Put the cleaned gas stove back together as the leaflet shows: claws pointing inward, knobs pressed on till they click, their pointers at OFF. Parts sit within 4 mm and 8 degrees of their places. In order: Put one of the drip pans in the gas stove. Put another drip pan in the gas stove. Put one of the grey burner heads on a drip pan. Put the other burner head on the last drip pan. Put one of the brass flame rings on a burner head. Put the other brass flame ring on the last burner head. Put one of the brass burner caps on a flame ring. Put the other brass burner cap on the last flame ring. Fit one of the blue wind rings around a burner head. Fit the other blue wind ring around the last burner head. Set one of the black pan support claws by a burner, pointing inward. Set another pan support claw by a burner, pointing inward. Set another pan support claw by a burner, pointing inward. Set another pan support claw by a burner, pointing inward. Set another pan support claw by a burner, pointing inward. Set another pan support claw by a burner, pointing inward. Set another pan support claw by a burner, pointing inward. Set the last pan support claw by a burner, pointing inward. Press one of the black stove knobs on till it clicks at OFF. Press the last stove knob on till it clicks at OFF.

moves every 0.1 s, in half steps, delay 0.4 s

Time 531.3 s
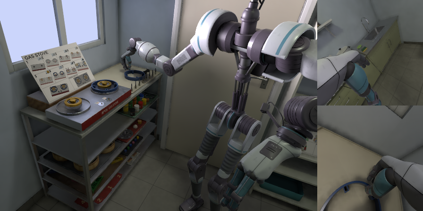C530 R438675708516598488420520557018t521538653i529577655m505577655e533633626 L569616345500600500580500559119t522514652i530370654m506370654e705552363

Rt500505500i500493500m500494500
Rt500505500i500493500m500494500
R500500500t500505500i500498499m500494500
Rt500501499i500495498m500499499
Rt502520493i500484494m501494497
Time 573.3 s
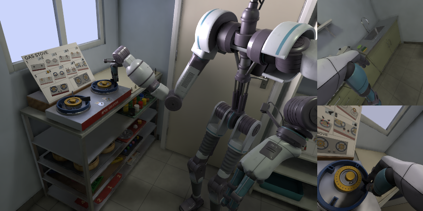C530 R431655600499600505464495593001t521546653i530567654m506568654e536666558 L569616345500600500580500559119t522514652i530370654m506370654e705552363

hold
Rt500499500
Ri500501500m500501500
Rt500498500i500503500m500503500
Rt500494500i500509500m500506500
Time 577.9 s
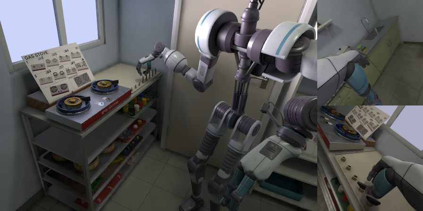C530 R477668667493600499401493490019t521538653i530578655m506578654e590654611 L569616345500600500580500559119t522514652i530370654m506370654e705552363

R500520500t500505500i500495500
R499512498t500505500i500494500m500495500
R500504500t500504500i500494500m500495500
Rt500504500i500494500m500495500
Rt500504500i500494500m500495500
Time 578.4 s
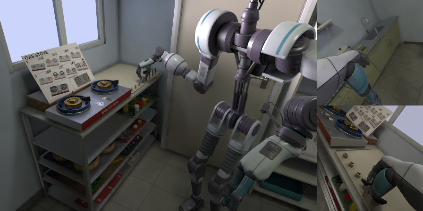C530 R477676666493600499401493490013t521541653i530574655m506575654e591655608 L569616345500600500580500559119t522514652i530370654m506370654e705552363

Rt500503499i500496499m500499500
Rt501512496i499492496m500498498
Rt502520493i499488495m500495497
Rt503522492i499487494m500494497
Ri500486494m501493497
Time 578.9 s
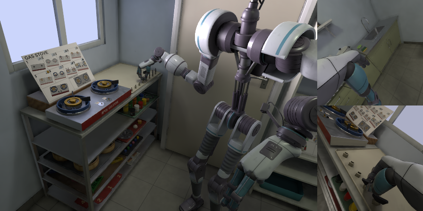C530 R477677666493600499401493490003t521545654i530568656m506569655e591656608 L569616345500600500580500559119t522514652i530370654m506370654e705552363

Ri500485494
R500498500
R500490500m500492497
R500478500
R500466500
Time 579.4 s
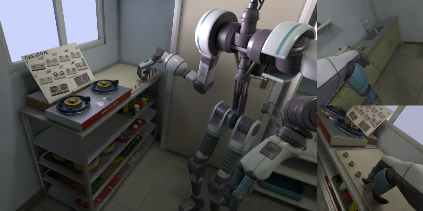C530 R477677666493600499401493490001t521547653i530567655m506569654e591656608 L569616345500600500580500559119t522514652i530370654m506370654e705552363

R499456498e492494511
R494448489500508500500
R488446482500518500500
R482454471500528500500
R478462464500536500500
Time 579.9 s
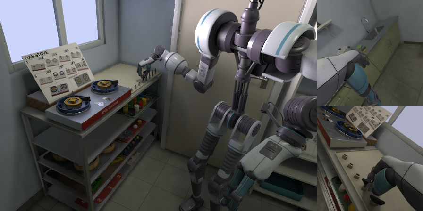C530 R477672666493600500401493490001t522546653i531567655m506569655e591655609 L569616345500600500580500559119t522514652i530370654m506370654e705552363

R478470459500540500500
R476474459500540500500e467526456
R475478457500538500500e462526455
R474480455500538500500e458524455
R474482455502540499500
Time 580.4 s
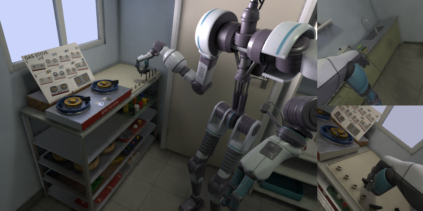C530 R473660659493600501401493513001t522546653i531567655m506569655e588657607 L569616345500600500580500559119t522514652i530370654m506370654e705552363

R471482454502540499500
R471484454500540500500
R471486454500538500500
R473486453500538500500
R473488453499540498500
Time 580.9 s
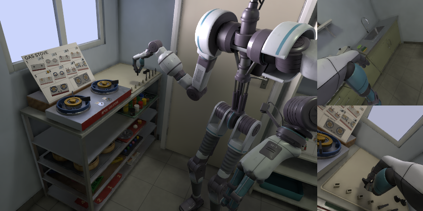C530 R466654648494600504412493547001t522546653i531567655m506569655e578664594 L569616345500600500580500559119t522514652i530370654m506370654e705552363

R473488453501540497500
R471488454501538497500
R471488454500538500500
R471488454500540500500
R471488454501540497500
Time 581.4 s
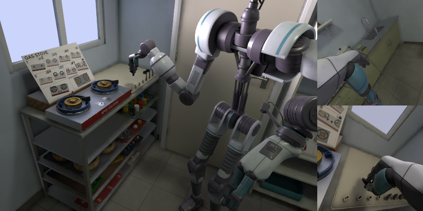C530 R458651636495600505435493576001t522546653i531567655m506569655e564668582 L569616345500600500580500559119t522514652i530370654m506370654e705552363

R471488454501540497500e427492439
R471488454499538498500e422490419
R470488453499538498500e426486426
R472488452501540497500e435484446
R471490454501540497500e434478436
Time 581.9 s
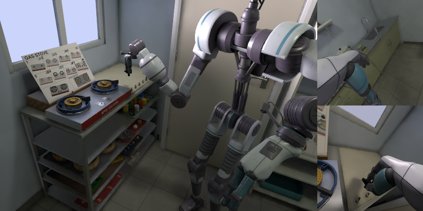C530 R451647624498600507467493594001t522546653i531567655m506569655e547668570 L569616345500600500580500559119t522514652i530370654m506370654e705552363

R472490456499538498500e426470404
R471488454500538500500e421460383
R470490453502540499500e424452380
R470490453501540497500e428442382
R470492453501538497500e432432387
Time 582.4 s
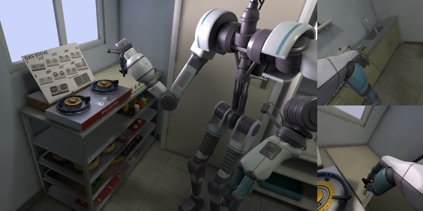C530 R444644612500600507503493600001t522546653i531567655m506569655e529664552 L569616345500600500580500559119t522514652i530370654m506370654e705552363

R471494454499538498500e436426394
R471494454499538498500e440420401
R471496454501540497500e443414410
R470498453502540499500e446408420
R470500453500538500500m501492495e449406430
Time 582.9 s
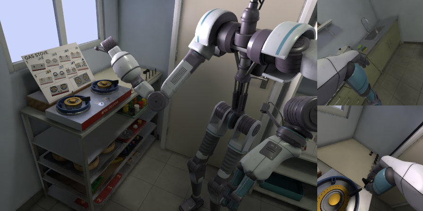C530 R437641600503600506538493592001t522546653i531567655m506569655e509650521 L569616345500600500580500559119t522514652i530370654m506370654e705552363

R470502453499538498500e452404440
R471506454499540498500e451404451
R471512454500540500500e454406461
R473518458500538500500e460412472
R477524462500534500500e465424485
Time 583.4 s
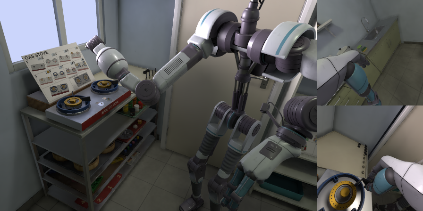C530 R429640587505600505569493572001t522546653i531567655m506568654e494627499 L569616345500600500580500559119t522514652i530370654m506370654e705552363

R482530471500530500500e472440495
R489532483500520500500e478456498
R494528492498510501500e484464495
R498520496e490470494
R499510498500502500500e493476495
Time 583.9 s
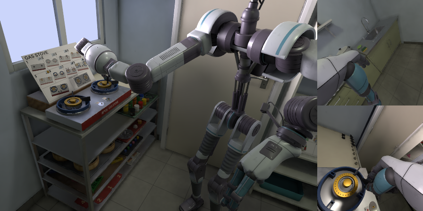C530 R422644576507600503589493545001t522546653i531567655m507569654e483603490 L569616345500600500580500559119t522514652i530370654m506370654e705552363

Re495478496
hold
Re498488496
R500502500
hold
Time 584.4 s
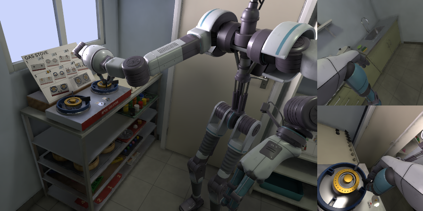C530 R421650575507600503592493538001t522546653i531567655m507569654e479594489 L569616345500600500580500559119t522514652i530370654m506370654e705552363

hold
hold
R500506500e497494499
R500516500e496490497
R500518500e495488498
R500516500e496488500
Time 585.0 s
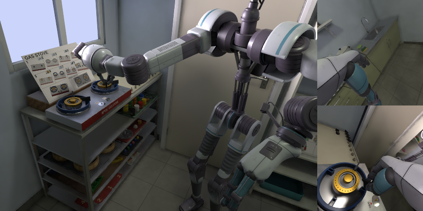C530 R421650575507600503592493538001t522546653i531567655m507569654e479592488 L569616345500600500580500559119t522514652i530370654m506370654e705552363

R500512500e498492501
R500512500e501500502
Re500504500
hold
hold
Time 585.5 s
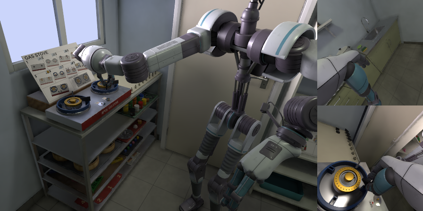C530 R421654575507600502592493538001t522546653i531567655m507569654e478589488 L569616345500600500580500559119t522514652i530370654m506370654e705552363

hold
R500508500
R498518501t503521492m500493497
R496520500
R496516500
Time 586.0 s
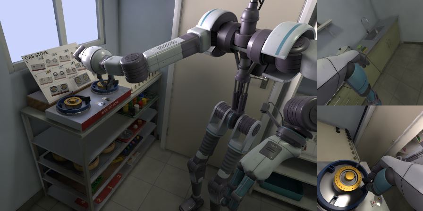C530 R421655575507600503592493538001t522546653i531567655m507569654e478590488 L569616345500600500580500559119t522514652i530370654m506370654e705552363

hold
R500504500t503516495i498489496m500494498
Rt501505498i499496498m500498499
Rt500499500i501500500m500501500
R500500500i501500500
